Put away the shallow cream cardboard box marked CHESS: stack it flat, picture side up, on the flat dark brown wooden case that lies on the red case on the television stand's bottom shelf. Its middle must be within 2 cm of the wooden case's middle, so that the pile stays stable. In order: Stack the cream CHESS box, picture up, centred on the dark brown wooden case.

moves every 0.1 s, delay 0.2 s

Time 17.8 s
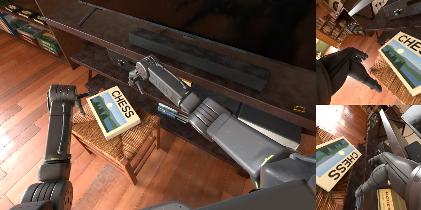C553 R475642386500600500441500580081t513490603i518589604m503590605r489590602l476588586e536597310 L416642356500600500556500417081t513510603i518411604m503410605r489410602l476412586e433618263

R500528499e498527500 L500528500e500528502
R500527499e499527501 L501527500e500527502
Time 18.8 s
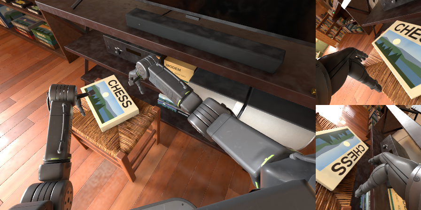C553 R475642386500600500441500580081t513490603i518589604m503590605r489590602l476588586e536597310 L416642356500600500556500417081t513510603i518411604m503410605r489410602l476412586e433617263

R501524499e500527501 L500524499e500527502
R501520499e500526501 L501520500e499526503
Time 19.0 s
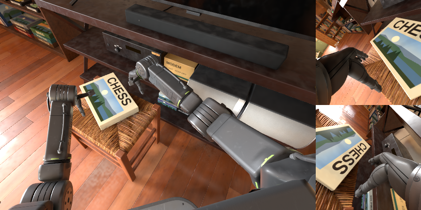C553 R475642386500600500441500580081t513490603i518589604m503590605r489590602l476588586e536597310 L415642356500600500556500417081t513510603i518411604m503410605r489410602l476412586e433618263

R501514499e500519501 L501514500e499519503
hold
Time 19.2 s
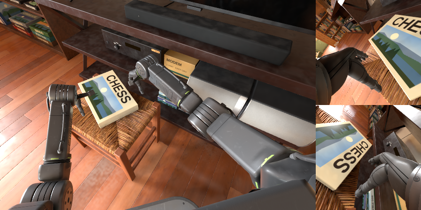C553 R475642386500600500441500580081t513490603i518589604m503590605r489590602l476588586e536597310 L415642356500600500556500417081t513510603i518411604m503410605r489410602l476412586e433617263

hold
L500500499
